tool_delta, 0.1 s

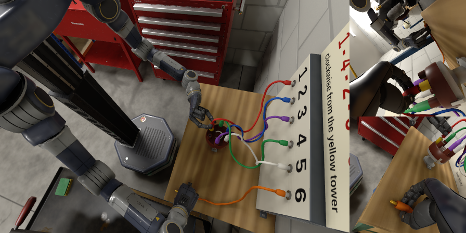R -59 771 6, -3 100 2, 43 -1 90, 15, tips 15 33 124, 24 62 126, 6 64 125, -10 41 66, -21 39 60. L 68 645 264, 75 3 -66, 66 13 74, 9, tips 13 -34 123, 23 -58 125, 6 -59 125, -10 -43 56, -22 -42 51. Base. Camera 1586, -11 90 43, 99 13 0

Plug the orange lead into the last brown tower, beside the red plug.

R500500501500500500497t500498500i500498500m500495500r500500500l501500499 L512503500500501493491t512446458i495533480m498529482r500500500l501500500 B500500500
